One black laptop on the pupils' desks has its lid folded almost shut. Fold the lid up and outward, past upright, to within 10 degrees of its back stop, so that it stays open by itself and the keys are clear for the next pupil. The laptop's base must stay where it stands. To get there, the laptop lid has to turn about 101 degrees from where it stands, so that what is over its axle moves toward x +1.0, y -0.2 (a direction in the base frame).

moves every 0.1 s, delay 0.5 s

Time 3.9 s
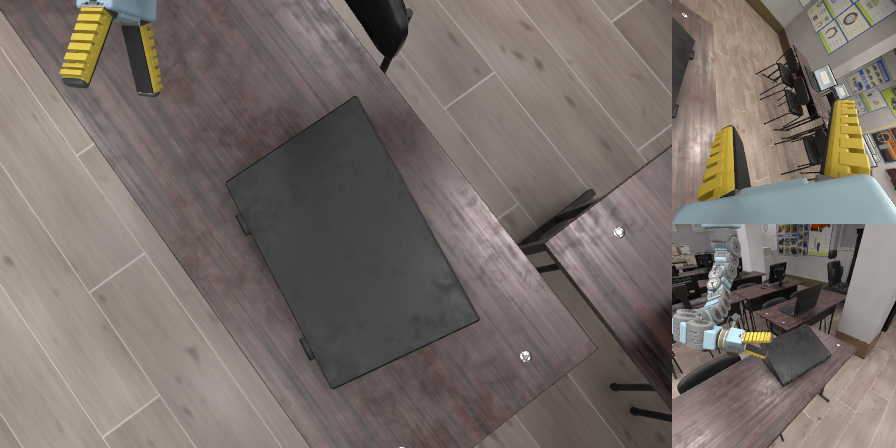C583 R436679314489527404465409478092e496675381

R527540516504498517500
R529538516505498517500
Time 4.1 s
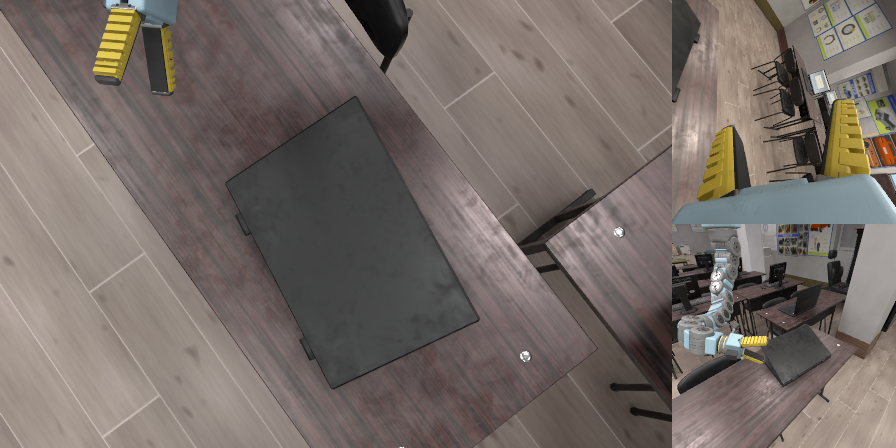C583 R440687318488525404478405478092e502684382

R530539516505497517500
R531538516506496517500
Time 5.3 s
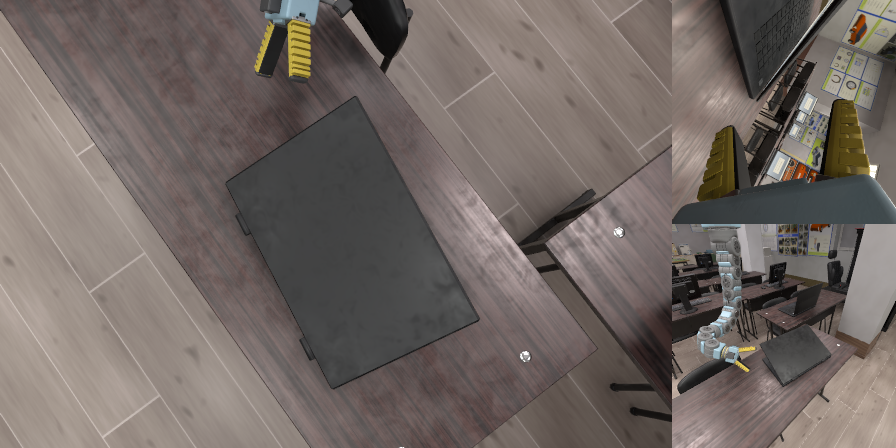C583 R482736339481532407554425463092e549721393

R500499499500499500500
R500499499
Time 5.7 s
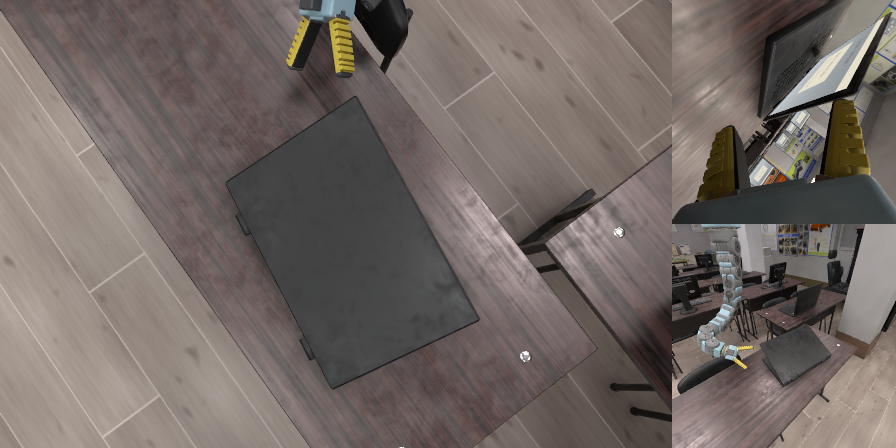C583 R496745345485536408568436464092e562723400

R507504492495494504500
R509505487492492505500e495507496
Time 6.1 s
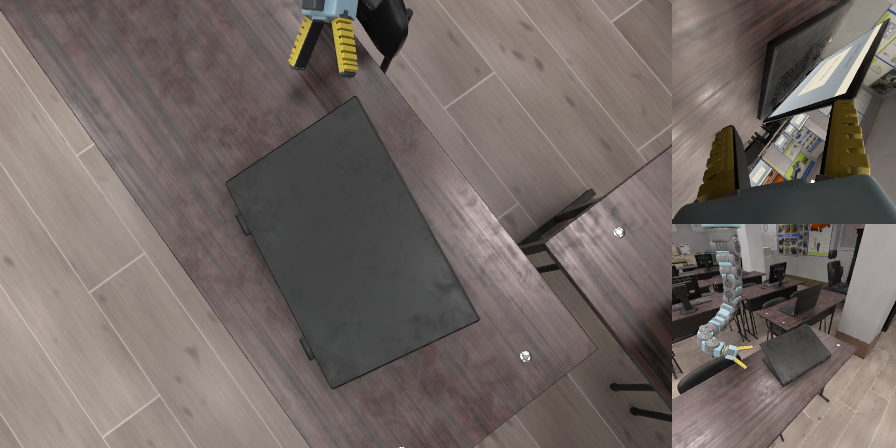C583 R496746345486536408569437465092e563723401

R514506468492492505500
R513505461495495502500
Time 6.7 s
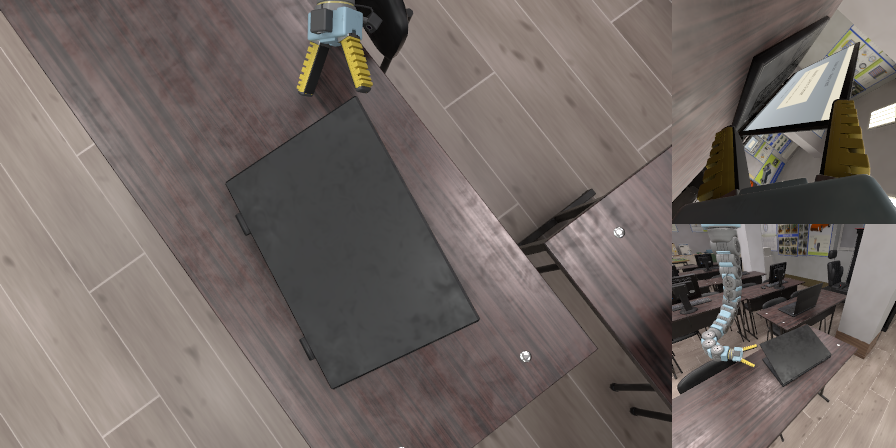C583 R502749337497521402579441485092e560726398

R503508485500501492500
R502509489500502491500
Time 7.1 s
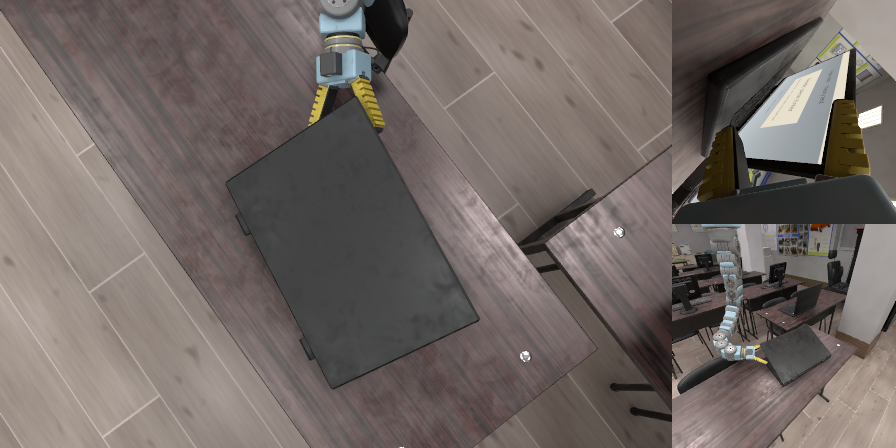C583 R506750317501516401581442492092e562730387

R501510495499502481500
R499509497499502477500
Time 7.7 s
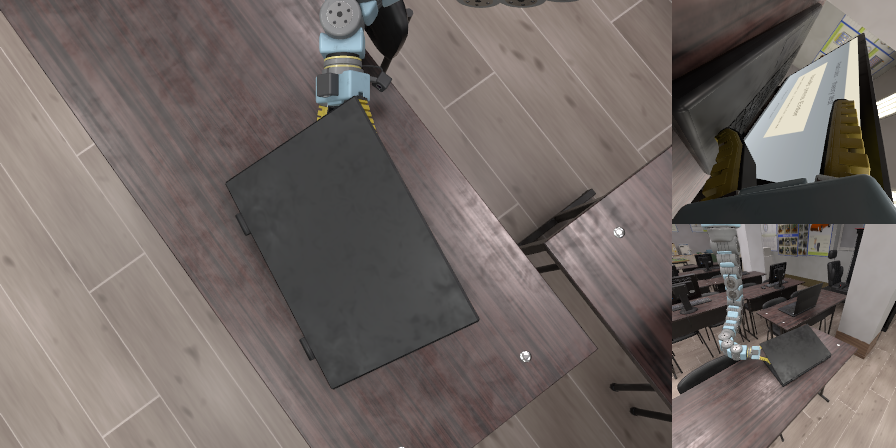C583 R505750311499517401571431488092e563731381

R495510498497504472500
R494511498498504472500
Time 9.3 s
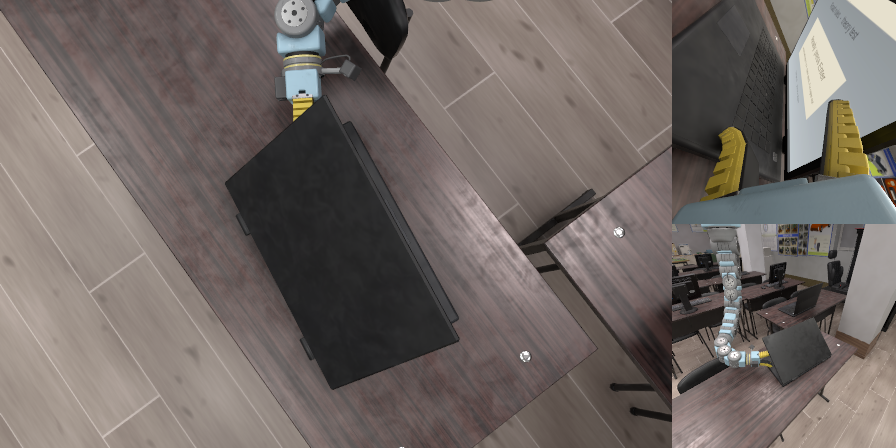C583 R491748310505518402494402482087e544726381

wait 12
R507508498497501501500
R507505498497500507500e506504502
R506501498497499512500e506503502
R504498499497499515500e506503500
R500497499496499518500
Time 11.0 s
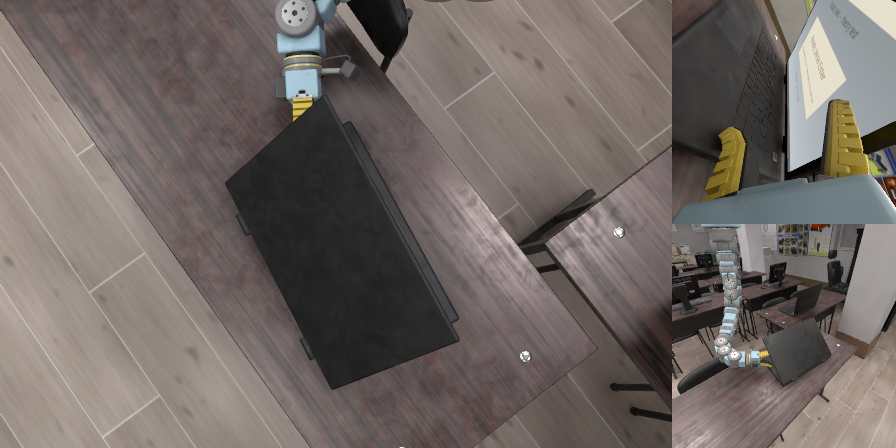C583 R491748310505518402494402482087e544726381

R496496499496498520500
R494496499496498520500
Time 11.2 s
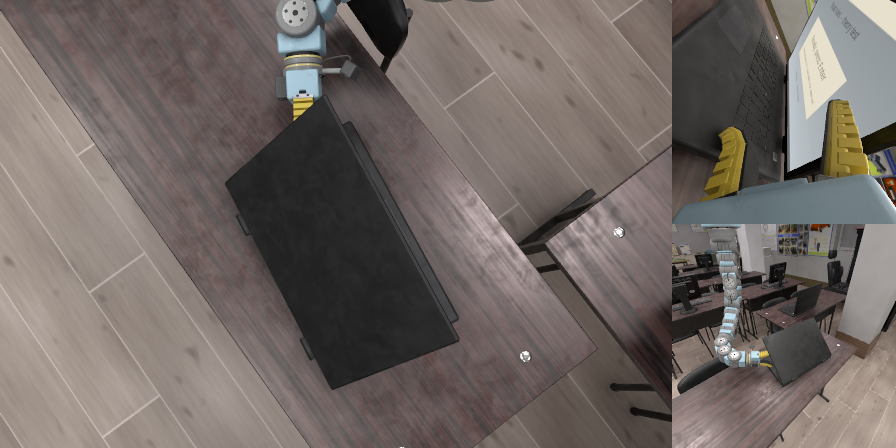C583 R491748310504518402496402482088e545726381

R493498501497498519500
R490500499498497519500
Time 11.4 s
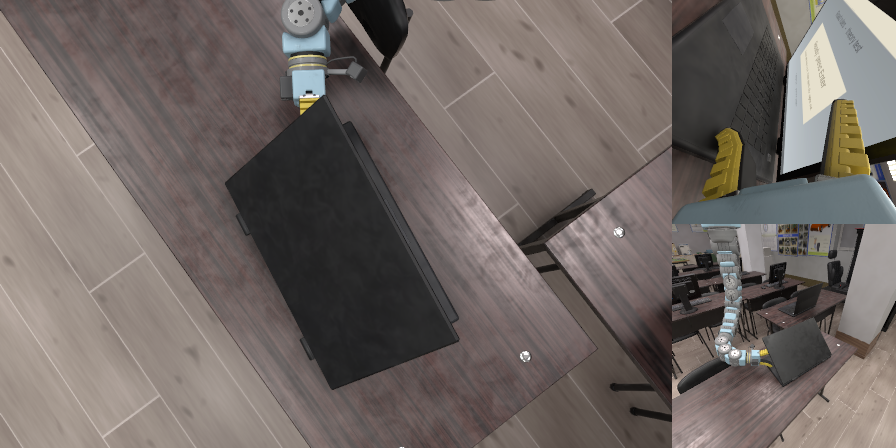C583 R493747310503518402506402482092e547726382

R486502495498497519500
R482504489498498517500
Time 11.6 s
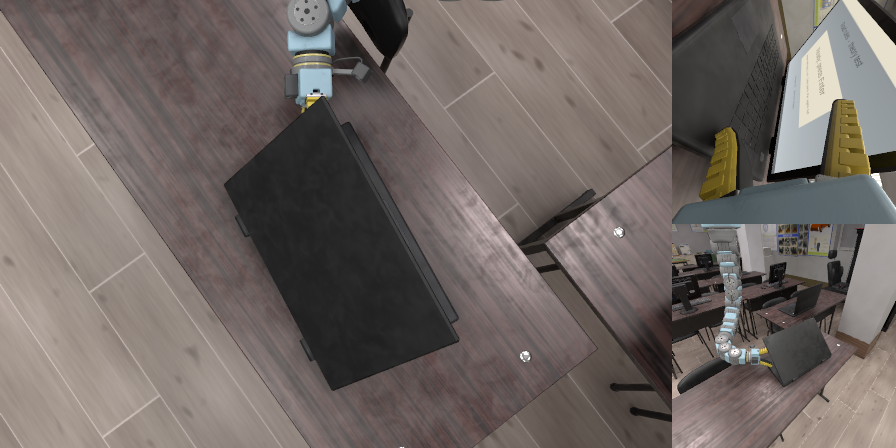C583 R494746310502517402519403483092e548727382

R482508485498499513500
R488509486499500505500
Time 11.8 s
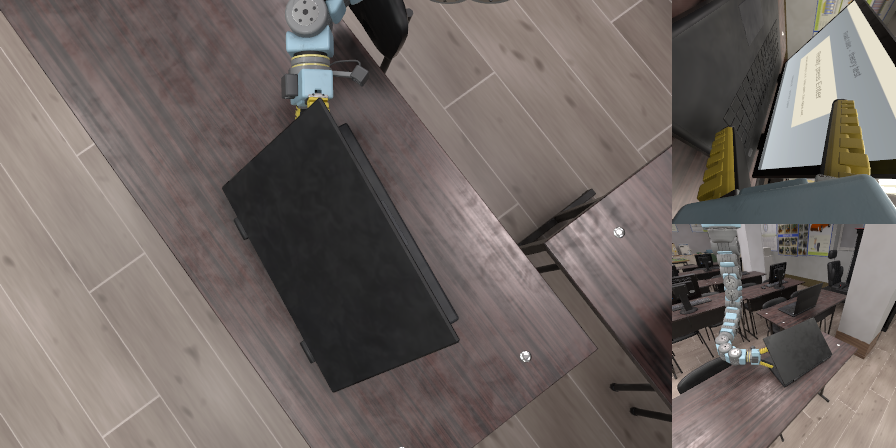C583 R493746309501516401530406485092e548727381

R497510489501501496500
R503511490501501492500
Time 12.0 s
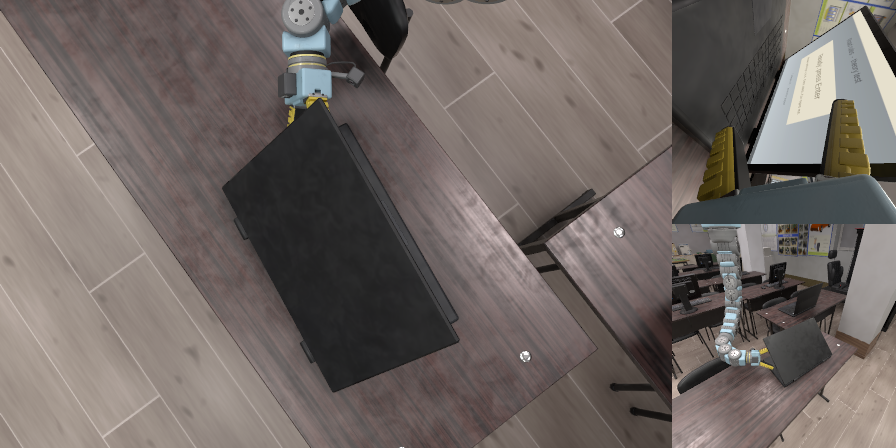C583 R490745309501514401547413488092e545727381

R505514489501501491500
R504514492500501487500
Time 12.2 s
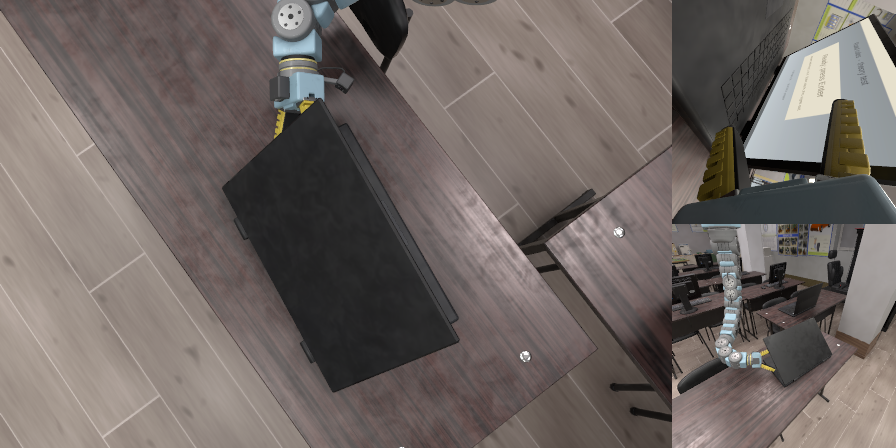C583 R487746307501512401559419491092e541726379

R504514497500501483500
R502514497501502480500
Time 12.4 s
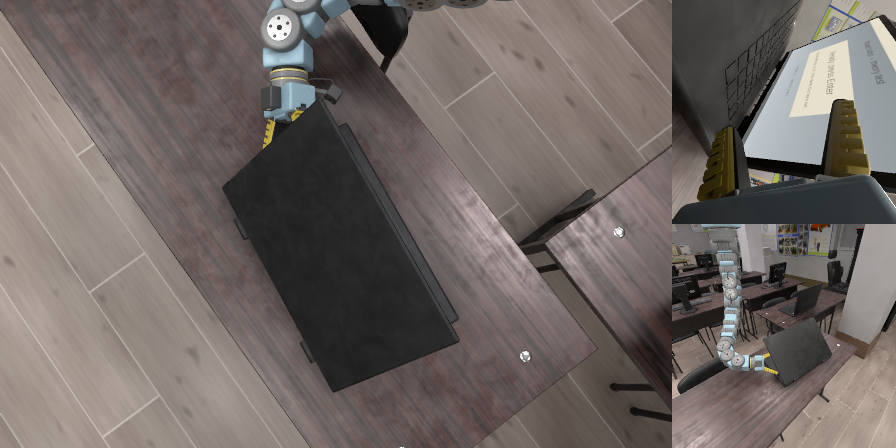C583 R483748304501510401563422493092e537725377

R500515497502503477500
R498515496503503475500
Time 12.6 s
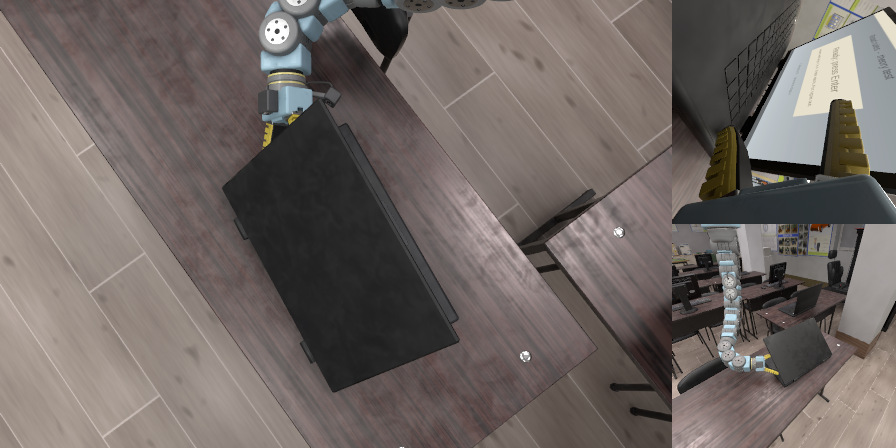C583 R482748303500511401559420491089e537725376

R497516495504504474500
R497517495504505474500
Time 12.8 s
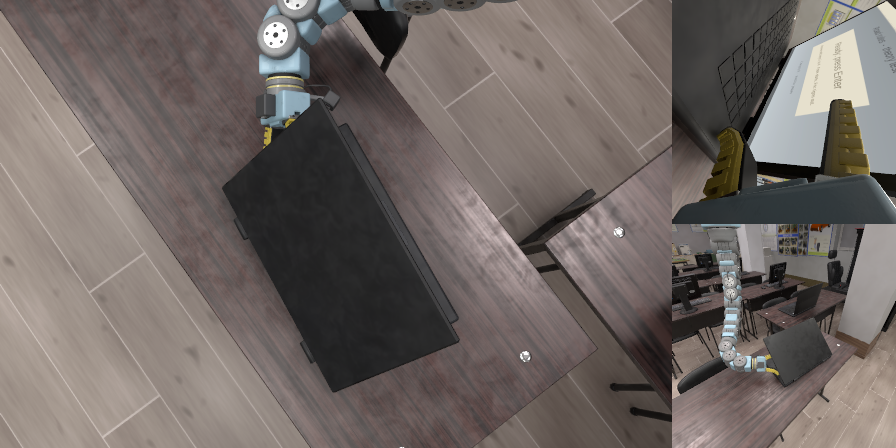C583 R481748301500512401555417490089e536725375

R496517496503505474500
R496518496503504474500
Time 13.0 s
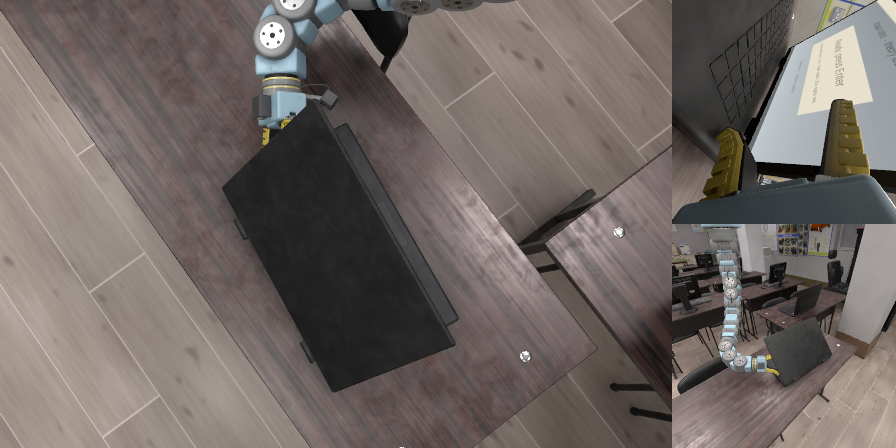C583 R480748301500515401549413487090e535724375

R497519496503505475500
R497518496503505477500
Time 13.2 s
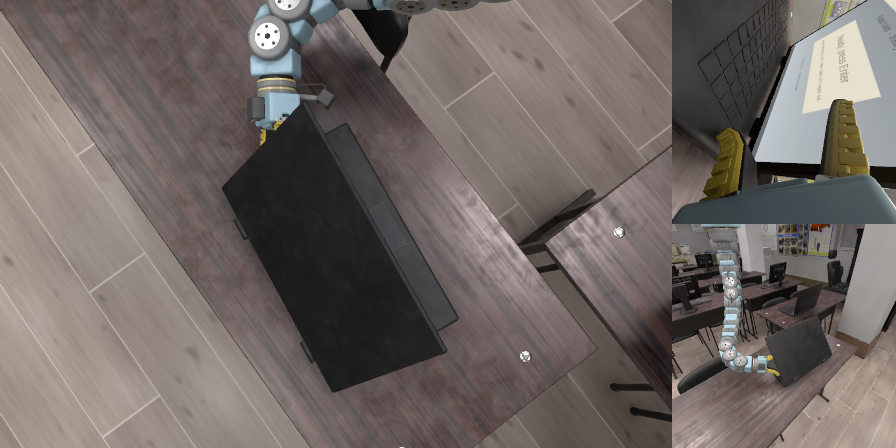C583 R478748301501517401541410485090e533722374

R497517495502505478500
R497517494502506477500
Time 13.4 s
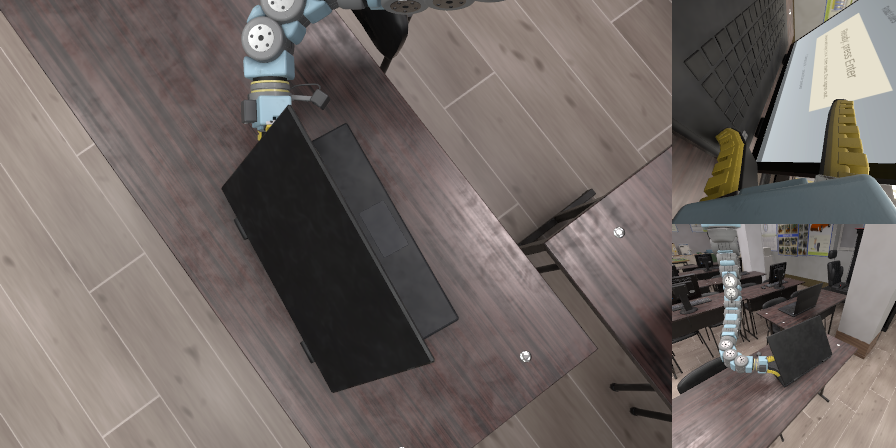C583 R476748300502521402529406480091e530721373

R498518495502506479500
R501518496501504485500
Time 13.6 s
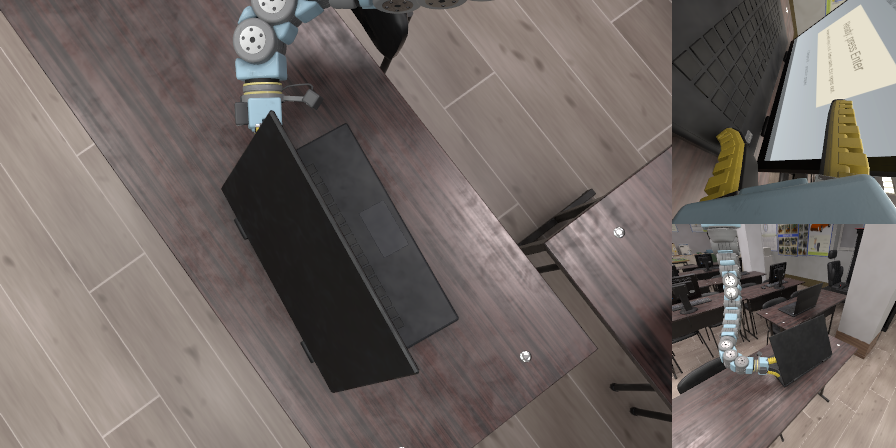C583 R473748299504526403512404475089e526718373

R505517497
hold
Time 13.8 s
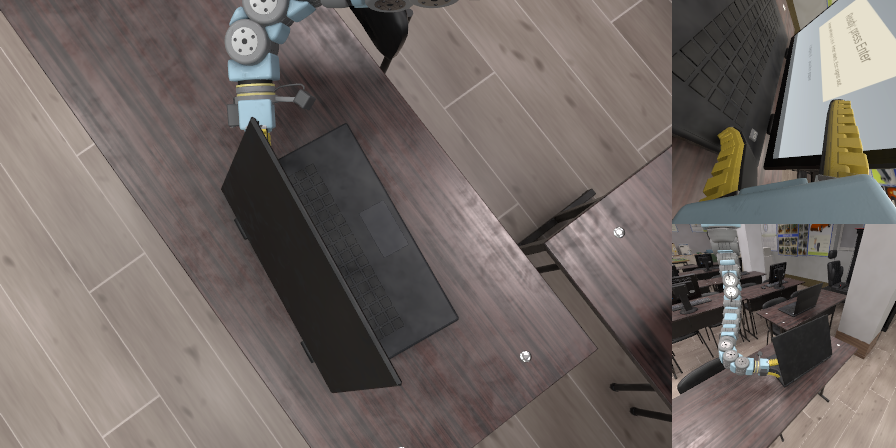C583 R472749299504528404502404472088e523716372

hold
hold
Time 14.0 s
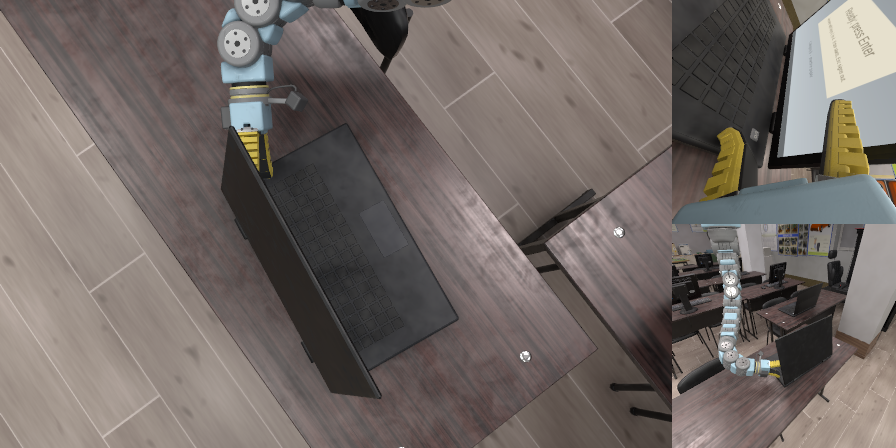C583 R469749298506531405487406468089e520714371

hold
hold
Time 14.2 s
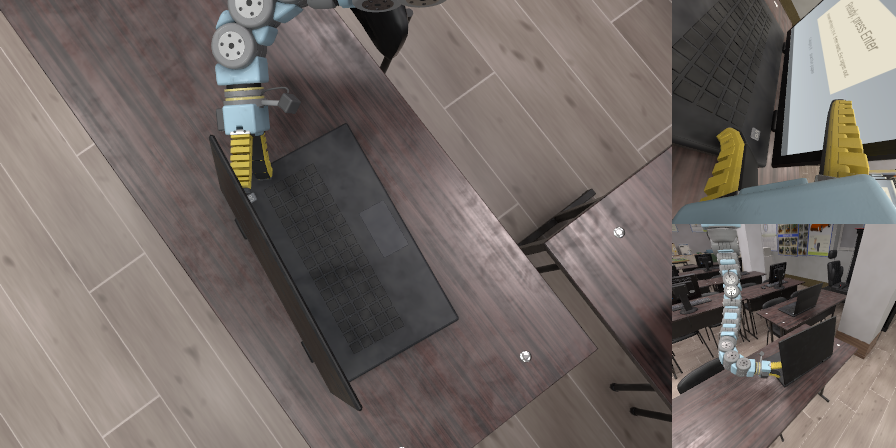C583 R468749297507534406480408466089e519713371

hold
R504518497498504490500
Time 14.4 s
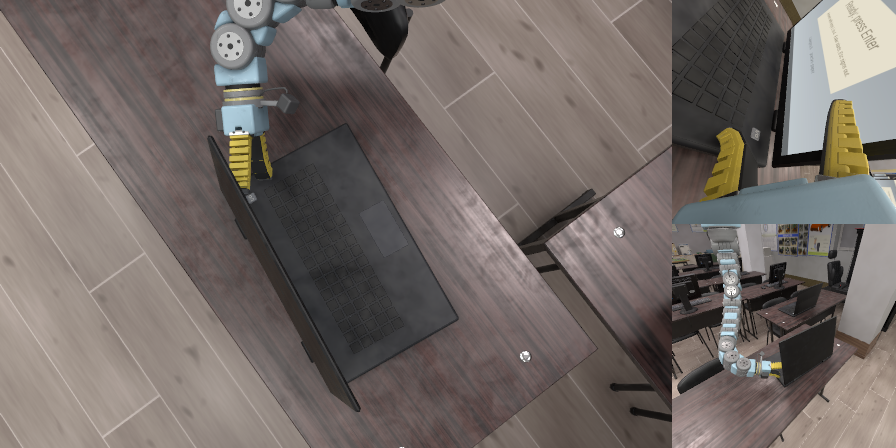C583 R468749297507534406479408466089e519713370

R502518497499505486500
R501519496500505484500
R502519496500505484500
R502520495501505485500
R502521495502505485500
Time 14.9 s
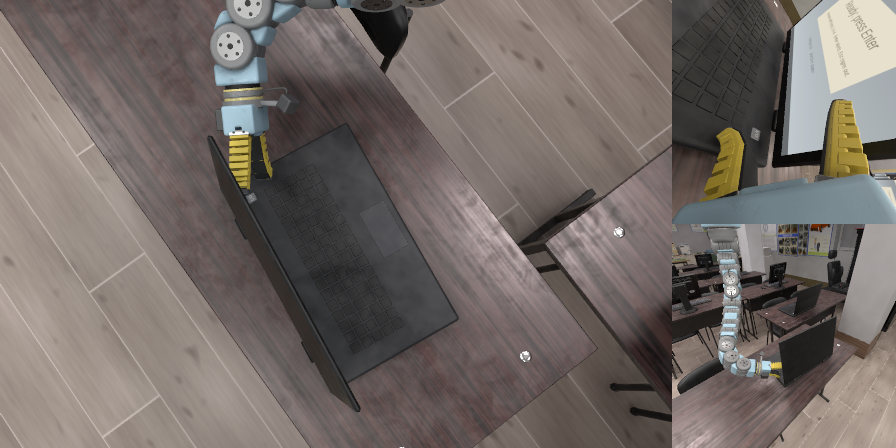C583 R468749297507534406479408466089e519713370

R502521495503505486500
R502521495503506487500
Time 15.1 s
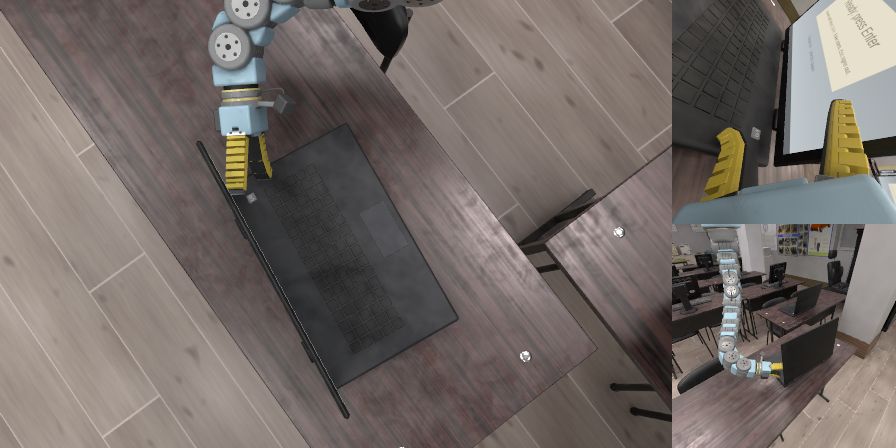C583 R467749297507535406473410465090e517712370

R502522495503506488500
R502522495504506489500
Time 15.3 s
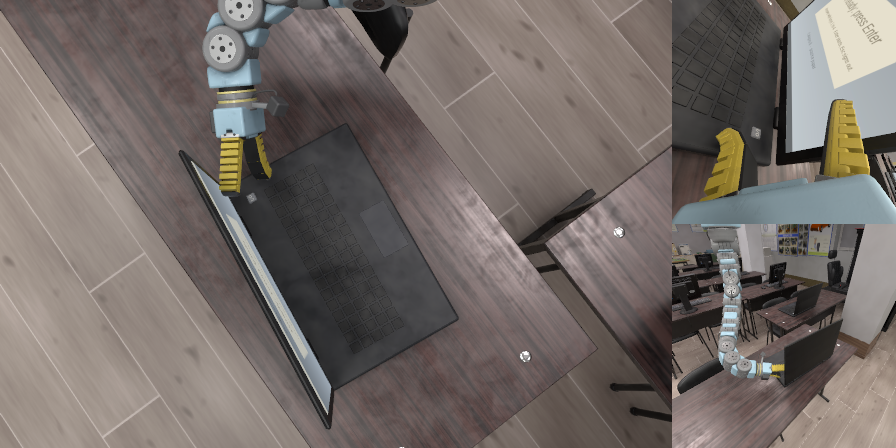C583 R465749297508536407465414463090e515710369

R503522494504506490500
R503522494504506491500
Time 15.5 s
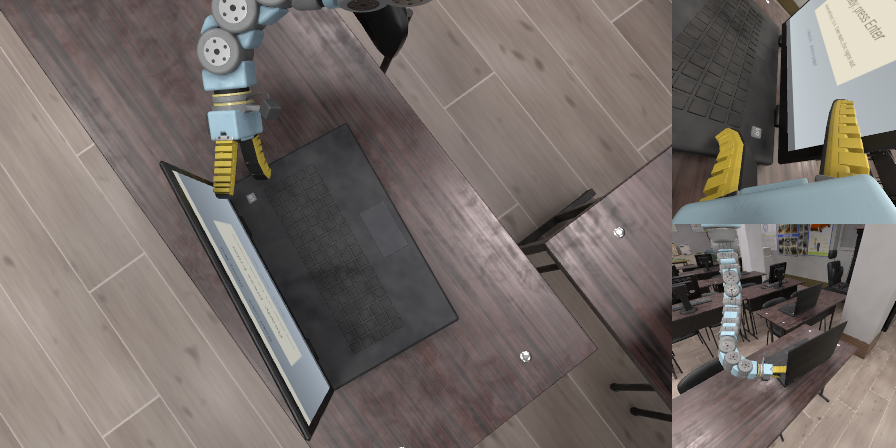C583 R464750296509539408457418461091e513708368

R503522494504506492500e495496488
R503521495502505494500e496498491
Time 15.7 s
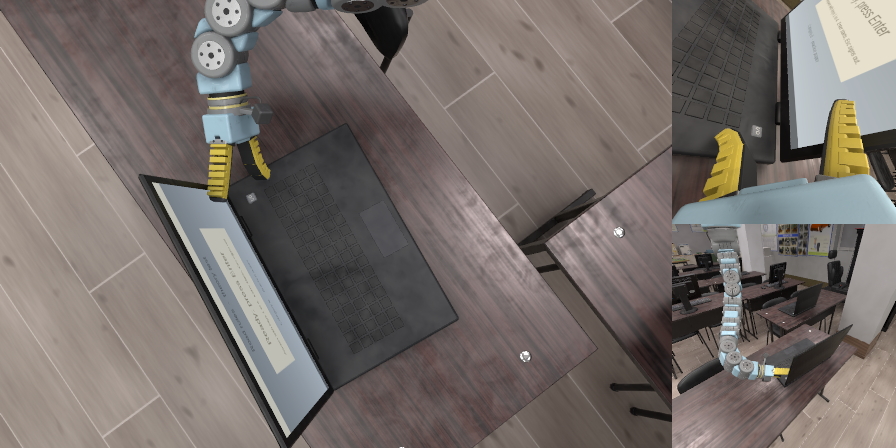C583 R463751296510543410450424458092e511706367

R506513496499502500500e504506498
R508505500495499507500
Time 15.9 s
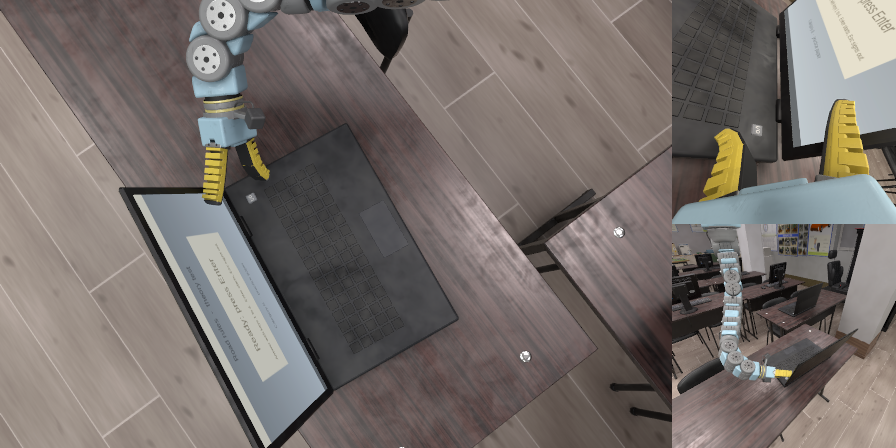C583 R462751295511547412444430456092e509704365

R509495502494497510500
R508488503495496510500
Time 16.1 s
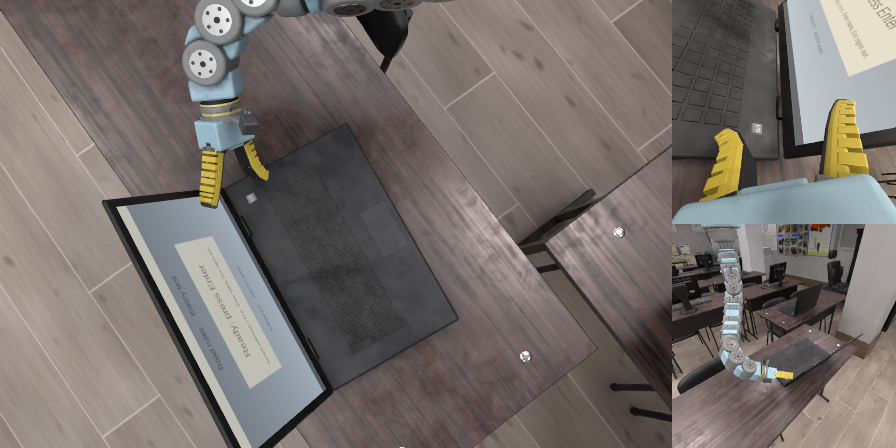C583 R461752295511550414440434454092e507703363

R504489500495498507500
R499494501497500503500
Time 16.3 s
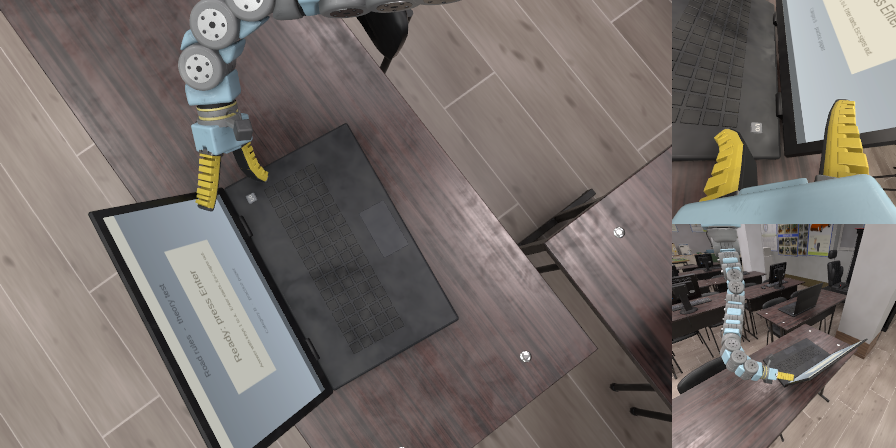C583 R460753294512554417435441453092e506700361

hold
hold
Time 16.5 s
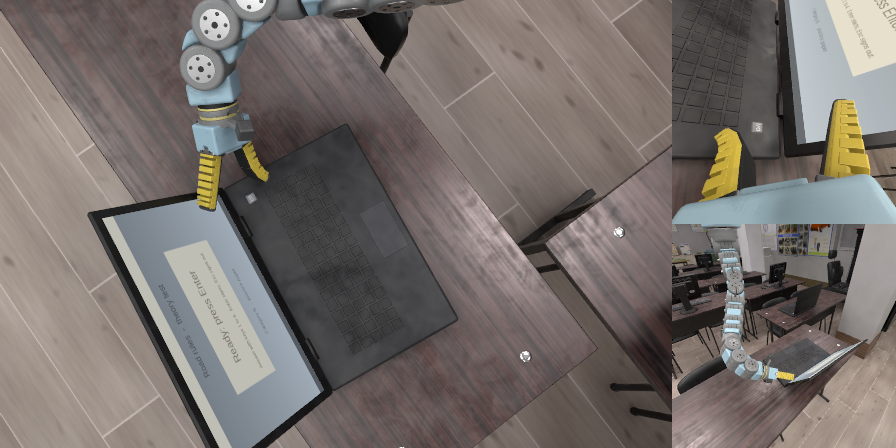C583 R460753294511554417438438452092e507702362

hold
hold
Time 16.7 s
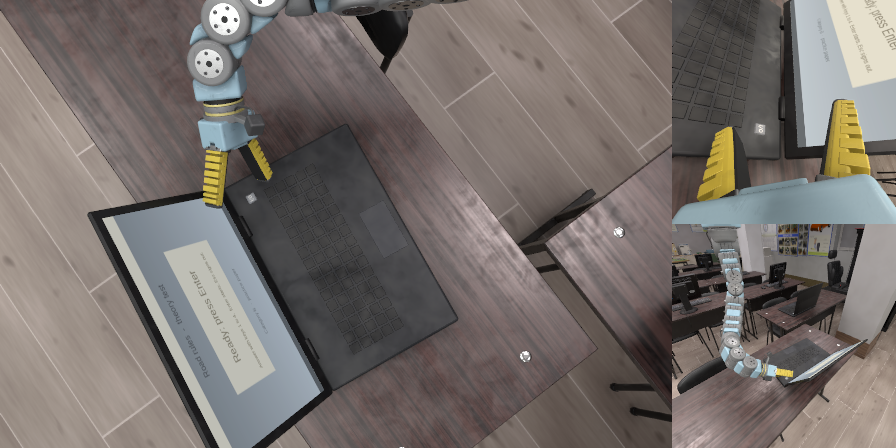C583 R463750295510553416444433451092e510704364

hold
R500501501
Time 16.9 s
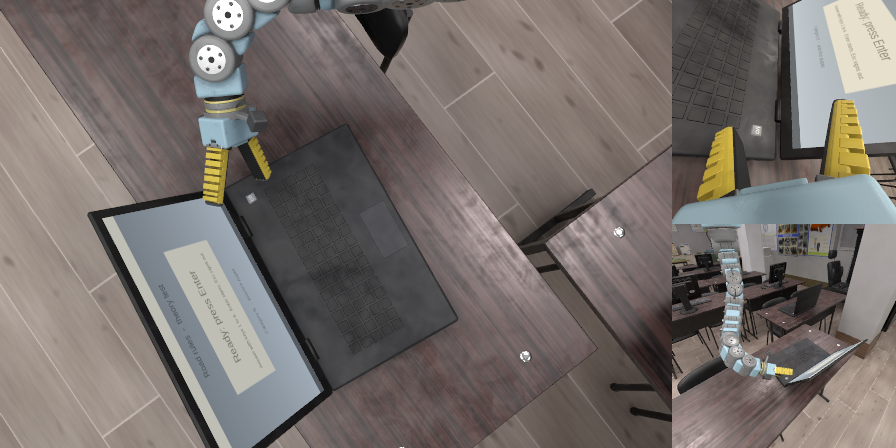C583 R462749295509552415446430453092e511704365

hold
hold
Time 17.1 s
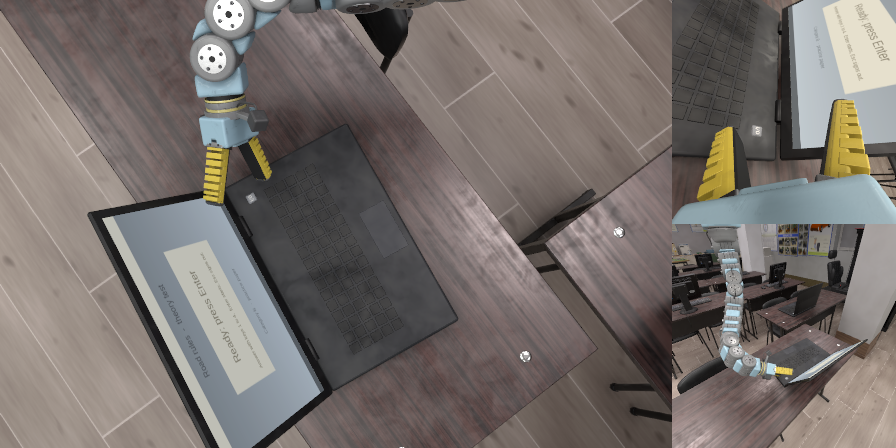C583 R462749295508551414446430453092e511704365

hold
R502493508503498503500
R503484516505497506500
R504479524507496507500
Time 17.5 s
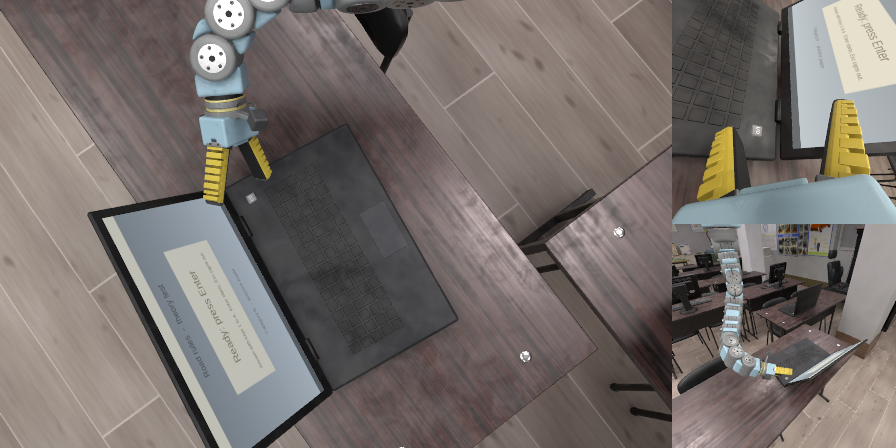C583 R463749295508551414446430453092e511704365

R505476527509495508500
R504474529510495509500
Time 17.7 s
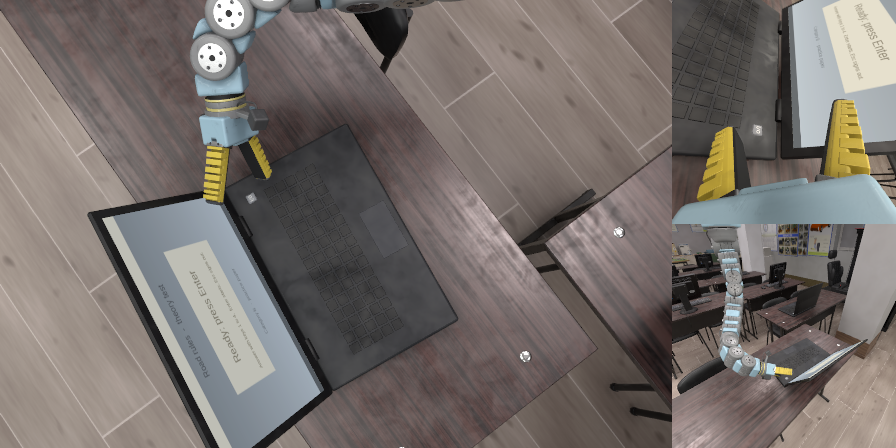C583 R463749296508551414446430453092e511704366

R504476527509494508500
R504482521507495506500
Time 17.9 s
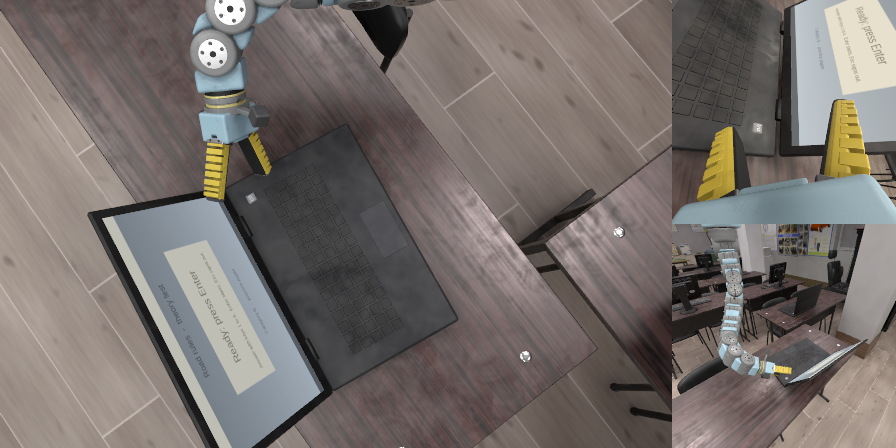C583 R463746298508554416449430450092e512704367

R503487514504496503500
R502495508502498501500
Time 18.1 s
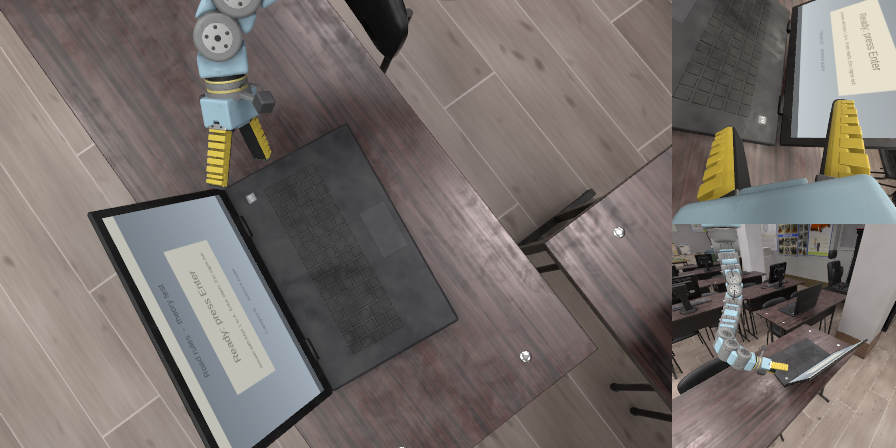C583 R464741303507559420455430444092e514703370

hold
hold
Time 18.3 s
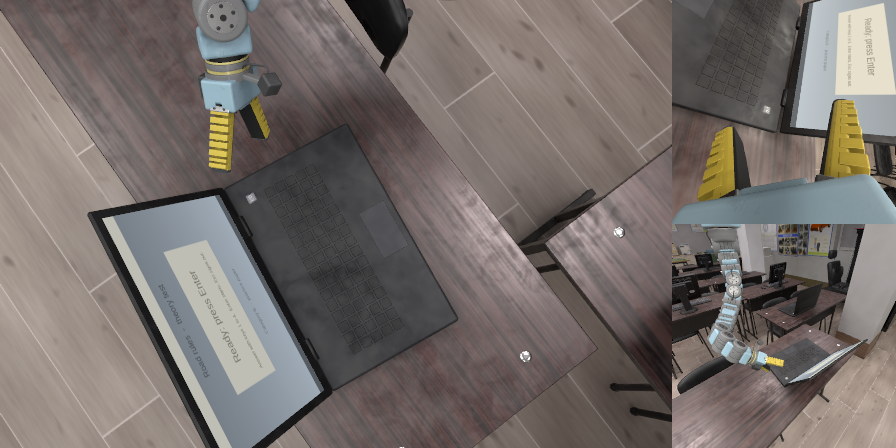C583 R465737308506564424460431439092e516700375

hold
hold
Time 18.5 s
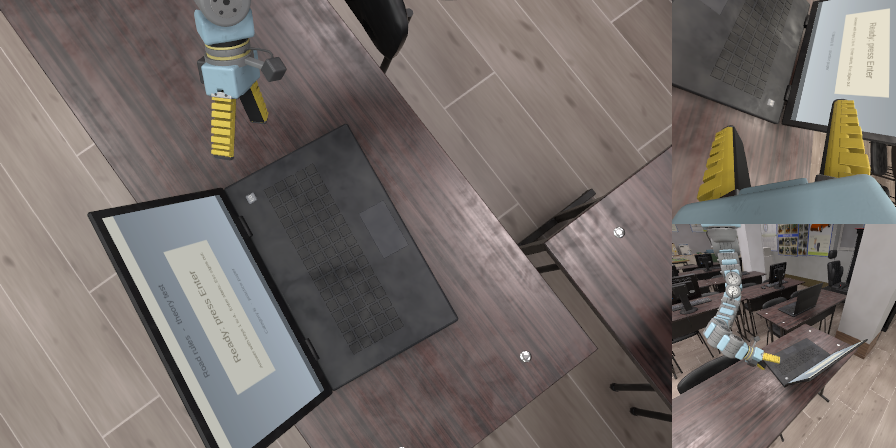C583 R466732313505569428466433434092e516697378

hold
hold
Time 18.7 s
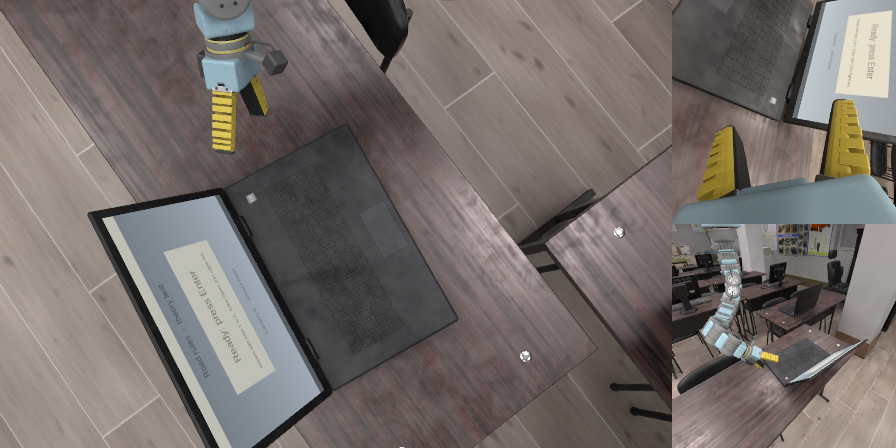C583 R466731315505570429468434432092e516696379

hold
hold
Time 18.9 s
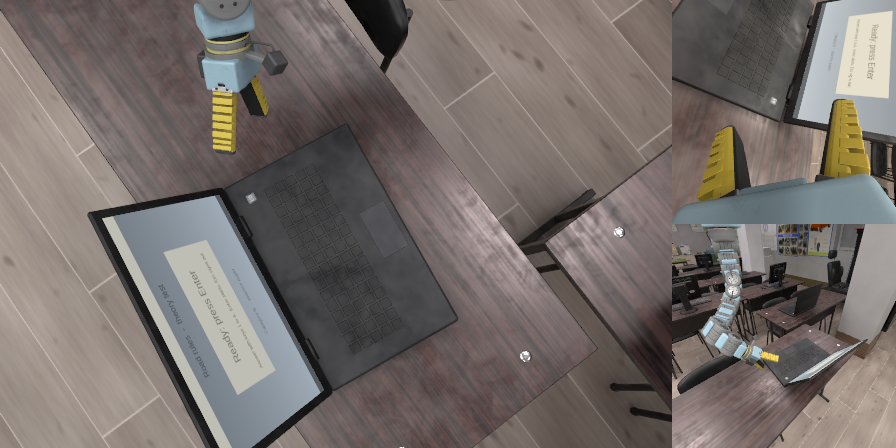C583 R466731315505570429468434432092e516696379

hold
hold
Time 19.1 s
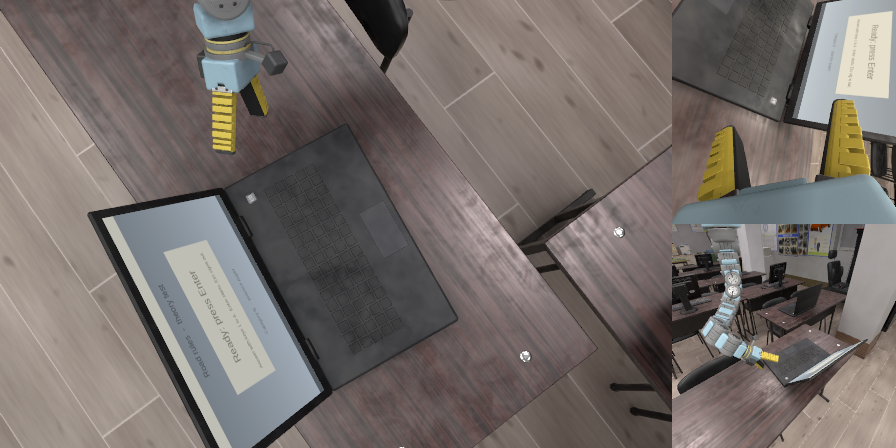C583 R466731315505570429468434432092e516696379

hold
hold
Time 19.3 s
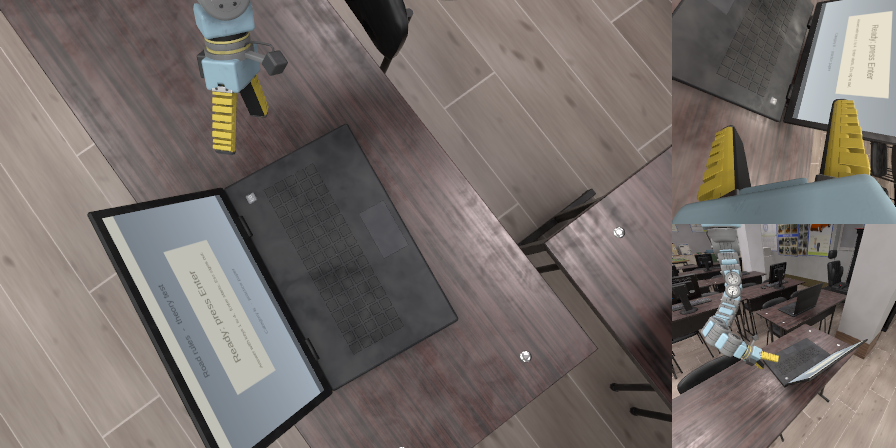C583 R466731315505570429468434432092e516696379

hold
hold
